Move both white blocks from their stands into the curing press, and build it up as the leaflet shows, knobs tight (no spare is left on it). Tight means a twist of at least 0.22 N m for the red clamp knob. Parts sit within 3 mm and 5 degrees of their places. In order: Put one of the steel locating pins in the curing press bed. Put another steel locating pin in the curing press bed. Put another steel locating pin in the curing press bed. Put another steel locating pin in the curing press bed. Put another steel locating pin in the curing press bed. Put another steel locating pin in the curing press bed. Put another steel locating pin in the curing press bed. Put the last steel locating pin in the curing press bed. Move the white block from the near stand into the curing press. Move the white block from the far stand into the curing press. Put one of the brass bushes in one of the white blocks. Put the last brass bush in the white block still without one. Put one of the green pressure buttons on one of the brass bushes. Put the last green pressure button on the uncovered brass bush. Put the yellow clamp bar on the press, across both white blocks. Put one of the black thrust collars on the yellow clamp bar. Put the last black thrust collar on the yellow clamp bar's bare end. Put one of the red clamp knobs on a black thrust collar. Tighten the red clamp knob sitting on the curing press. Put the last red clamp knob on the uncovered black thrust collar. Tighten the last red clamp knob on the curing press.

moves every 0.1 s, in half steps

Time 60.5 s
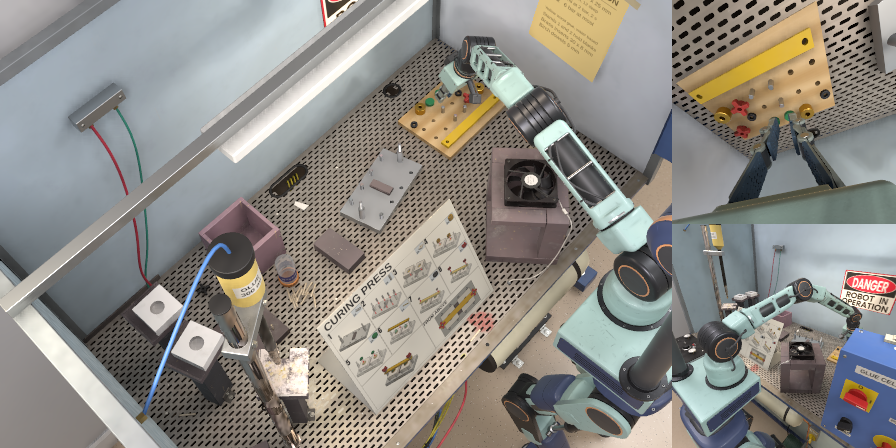C559 R532912597478592532418500442019e566812496

R499516499
R499506499
hold
hold
hold
R500510500
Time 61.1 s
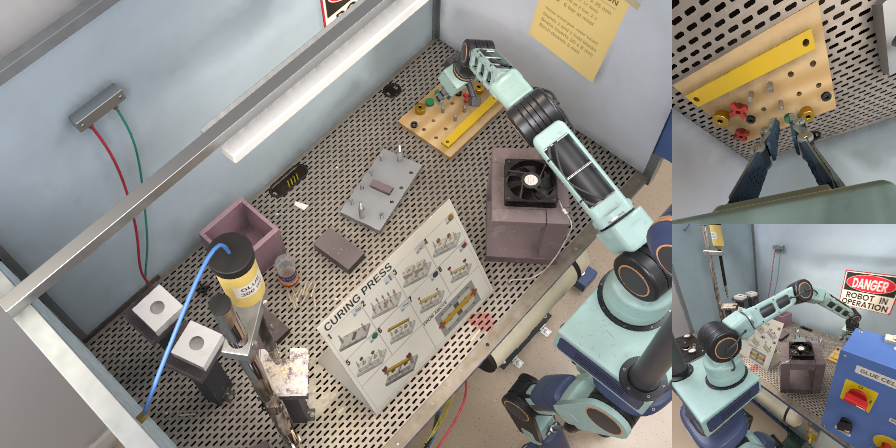C559 R532913597478592533418501442019e566813496

R503524500
R503536500
R500540500
R500534500
R500526500
